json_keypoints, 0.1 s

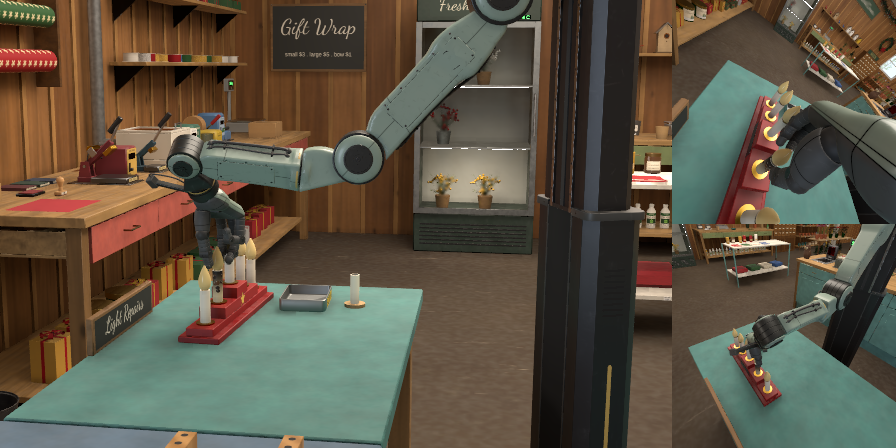R 611 -245 156, 0 0 -100, -61 -79 0, 37, tips 20 28 148, 31 84 150, 8 84 150, -14 48 80. Camera 703 1741 567, -17 -97 -17, -98 17 0
{"arm": {"points": [611.3, -244.7, 276.0, 628.8, -222.0, 156.0, 593.7, -267.1, 156.0], "thumb": [19.5, 27.8, 148.4], "index": [31.2, 83.8, 150.1], "middle": [7.9, 84.5, 149.7], "ring": [-13.7, 48.0, 79.9]}}

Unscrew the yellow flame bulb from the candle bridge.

{"arm": {"points": [611.3, -244.6, 276.2, 627.5, -223.5, 156.2, 595.1, -265.3, 156.2], "thumb": [19.5, 30.8, 148.4], "index": [31.2, 79.8, 150.1], "middle": [7.9, 81.5, 149.7], "ring": [-13.7, 47.9, 79.9]}}
